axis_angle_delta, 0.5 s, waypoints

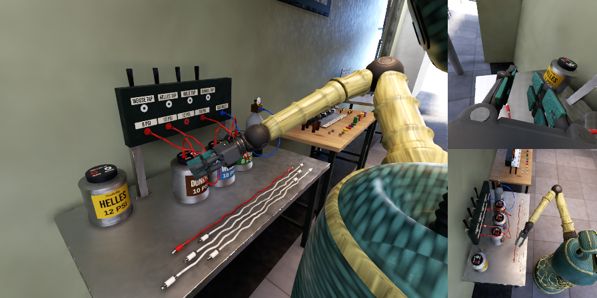R 606 -25 302, 33 87 -36, 92 -38 -6, 32. Base. Camera 81 315 638, 69 -61 -39, -66 -75 0

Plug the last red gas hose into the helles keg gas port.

position: -2.6 2.6 -16.5; rotation: 0.20 -0.13 0.97 22.8; gripper: 3.2
base: 0.0 0.0 0.0
